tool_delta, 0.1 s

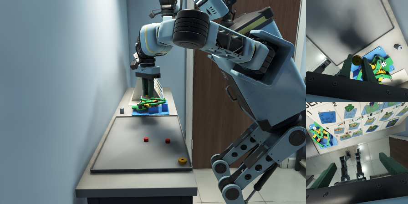R 78 36 1352, 0 100 0, 5 0 100, 110. L -26 247 1018, 0 100 0, -65 0 76, 24. Base. Camera 1181, -1 27 96, 100 3 0

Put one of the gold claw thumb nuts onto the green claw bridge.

R500500500500500500500 L488555505499500494476 B500500500
